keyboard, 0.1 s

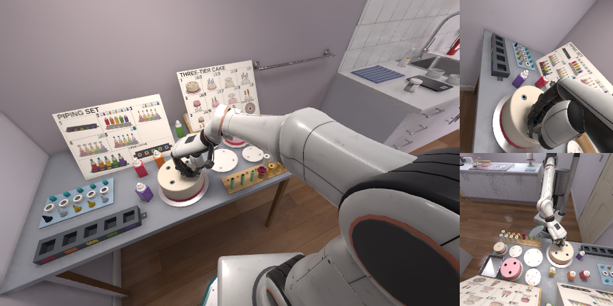R -148 537 419, -2 100 4, -96 -3 27, 9, tips 21 50 176, 34 78 178, 9 84 178, -15 61 80, -31 59 72. Base. Camera 1460, 0 72 70, 100 0 0

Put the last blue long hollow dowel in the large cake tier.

> z18 thumb 0 -5 0 index 0 7 0 middle 0 4 0 ring 0 -2 5 little 0 -1 3
